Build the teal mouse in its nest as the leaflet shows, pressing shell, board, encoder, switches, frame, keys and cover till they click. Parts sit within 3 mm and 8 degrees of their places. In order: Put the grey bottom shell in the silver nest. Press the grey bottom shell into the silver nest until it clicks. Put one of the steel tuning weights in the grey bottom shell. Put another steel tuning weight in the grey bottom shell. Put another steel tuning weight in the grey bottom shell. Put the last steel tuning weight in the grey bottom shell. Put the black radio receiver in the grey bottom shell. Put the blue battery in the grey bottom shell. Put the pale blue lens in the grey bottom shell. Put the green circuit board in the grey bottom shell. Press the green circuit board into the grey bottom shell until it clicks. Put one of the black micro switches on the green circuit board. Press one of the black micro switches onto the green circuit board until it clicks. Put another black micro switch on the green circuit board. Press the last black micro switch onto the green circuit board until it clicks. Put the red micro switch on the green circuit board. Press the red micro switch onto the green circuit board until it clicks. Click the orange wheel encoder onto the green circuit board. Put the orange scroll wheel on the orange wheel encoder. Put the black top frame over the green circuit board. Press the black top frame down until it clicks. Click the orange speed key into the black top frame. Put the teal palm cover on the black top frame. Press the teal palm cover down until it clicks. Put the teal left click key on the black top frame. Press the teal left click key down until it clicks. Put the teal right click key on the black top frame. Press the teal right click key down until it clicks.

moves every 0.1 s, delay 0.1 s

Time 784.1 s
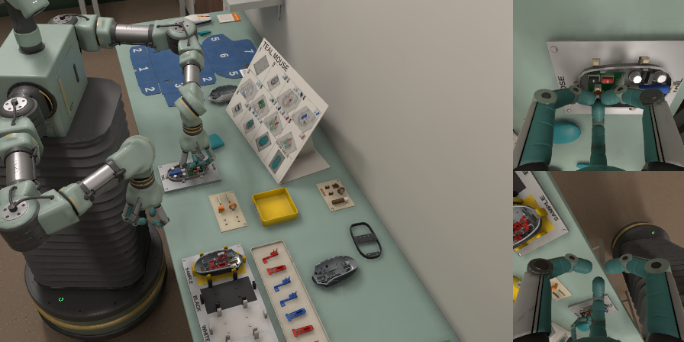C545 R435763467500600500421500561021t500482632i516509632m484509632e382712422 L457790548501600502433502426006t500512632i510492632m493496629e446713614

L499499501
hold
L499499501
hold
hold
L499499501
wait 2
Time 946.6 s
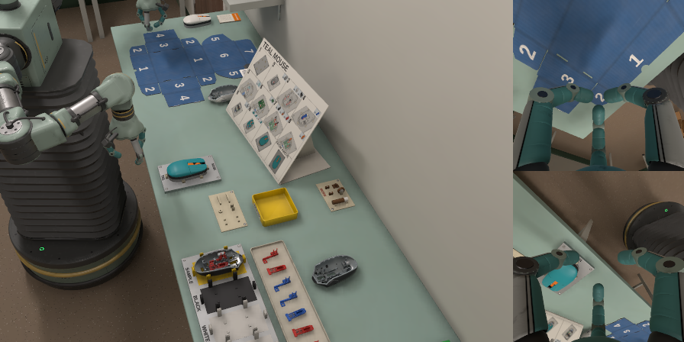C545 R413763530500600500442500581060t500462640i533519640m467519639e359711486 L402763716500600500492500400018t500517633i515492632m485492633e348702762

hold
hold
R500499500
hold
hold
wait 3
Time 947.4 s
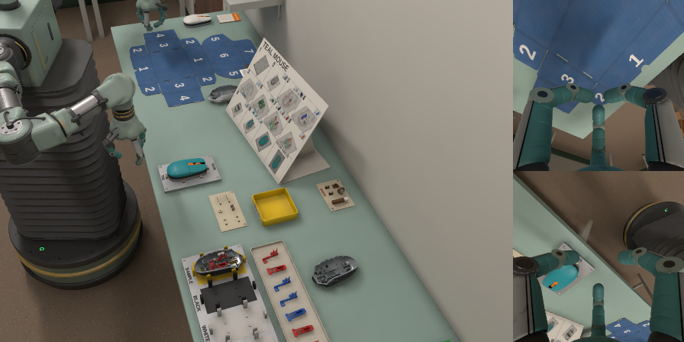C545 R413763530500600500442500581060t500462640i533519640m467519639e359711486 L402763716500600500492500400018t500517633i515492632m485492633e348702762

hold
hold
hold
hold
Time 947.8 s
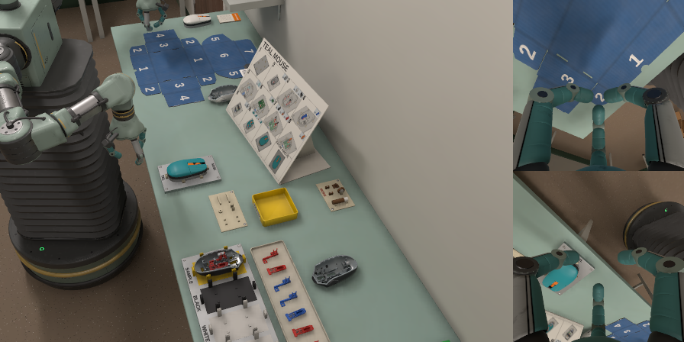C545 R413763530500600500442500581060t500462640i533519640m467519639e359711486 L402763716500600500492500400018t500517633i515492632m485492633e348702762

done
